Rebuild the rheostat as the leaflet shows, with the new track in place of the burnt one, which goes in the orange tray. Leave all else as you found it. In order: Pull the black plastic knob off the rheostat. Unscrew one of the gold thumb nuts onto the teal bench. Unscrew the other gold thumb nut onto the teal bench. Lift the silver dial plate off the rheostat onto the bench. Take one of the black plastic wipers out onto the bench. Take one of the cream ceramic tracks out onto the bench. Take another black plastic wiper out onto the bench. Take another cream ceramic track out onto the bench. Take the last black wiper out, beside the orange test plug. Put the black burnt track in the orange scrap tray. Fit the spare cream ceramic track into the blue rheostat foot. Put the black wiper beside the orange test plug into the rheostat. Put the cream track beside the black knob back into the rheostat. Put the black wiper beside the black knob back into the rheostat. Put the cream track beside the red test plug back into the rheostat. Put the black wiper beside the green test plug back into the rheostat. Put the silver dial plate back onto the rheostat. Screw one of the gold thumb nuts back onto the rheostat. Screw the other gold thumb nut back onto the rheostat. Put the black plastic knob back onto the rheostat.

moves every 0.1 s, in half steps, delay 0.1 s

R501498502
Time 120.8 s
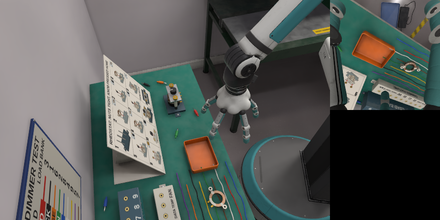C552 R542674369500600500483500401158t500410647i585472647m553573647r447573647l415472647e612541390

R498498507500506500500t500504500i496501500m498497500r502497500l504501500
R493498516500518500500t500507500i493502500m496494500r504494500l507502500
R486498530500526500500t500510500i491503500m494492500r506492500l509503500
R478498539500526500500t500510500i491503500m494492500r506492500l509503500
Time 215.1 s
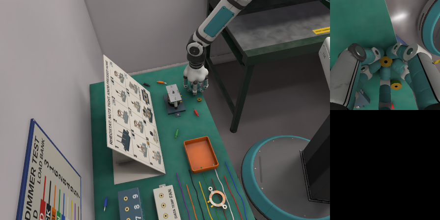C552 R521720447500600501548501412018t500483647i517494647m511514646r490513647l485497647e580576427

Rt500497500i503500500m502502500r498503500l497498500
Rt500492500i507498500m504505500r495507500l491496500
R501498502t500488500i512497500m506508501r493510500l487494500
R501478502t500484499i516495499m507510500r490514499l483493499
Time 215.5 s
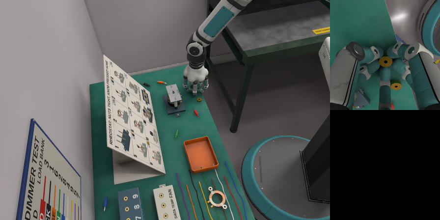C552 R521720447500600501548501412023t500481646i519494646m512516646r489515646l483495646e580576427

R502454499t500484499i513496500m507510500r492511500l487496500
R502428499500512500500t500490500i510496500m507510500r494509500l490497500
R497410497500526500500t500492501i508497501m507510500r495507501l492498501
R481406487500534500500t500493501i509497501m508510501r494507501l491497501
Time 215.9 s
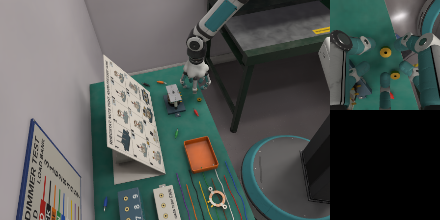C552 R521711447500600501545501411055t500462646i534489646m520527646r479529646l467489646e583570425

R463416471500536500500t500491500i510497500m508510500r494508500l490497500
R442440457500536500500t500490500i511496500m507510500r493509500l489496500
R429464447499534498500t500489500i511496500m507510500r493510500l488496500
R427484446497534500500t500489500i511496500m507510500r493510500l488496500
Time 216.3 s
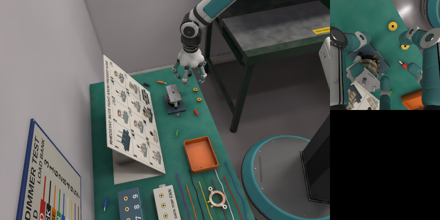C552 R513693441499600501519501402079t500453647i545485647m529539647r473537647l456486647e587563420

R435494452498536501500t500489500i511496500m507510500r493510500l488496500
R450498464498536501500t500491500i509497500r494508500l491497500
R463498473498540501500
R481498487498564501500m501501500
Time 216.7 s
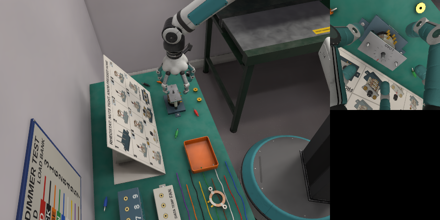C552 R498691431500600500493500400106t500439647i557481647m537550647r465549647l442481647e580570415

R497498497498590501500i501500500
R504498502500602500500
R503498503500604500500
R501498502498604501500
